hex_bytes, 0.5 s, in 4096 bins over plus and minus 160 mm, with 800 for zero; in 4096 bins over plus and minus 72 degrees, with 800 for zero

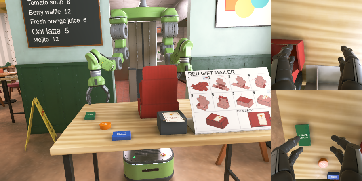R -229 274 988, 2 100 1, 99 -2 15, 86, tips 18 -54 147, 18 48 147, -18 48 147, -18 -49 147. L 295 227 1082, -1 100 -1, 100 1 9, 126, tips 18 74 147, 18 -74 147, -18 -74 147, -18 74 147. Base. Camera 368, -1 22 98, 100 4 0

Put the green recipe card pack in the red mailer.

7CB5868498198057F55608007ED7EB8008A78028008A68028007727F57FD7F980080080080000F800800800800800800800800800800800800800800800
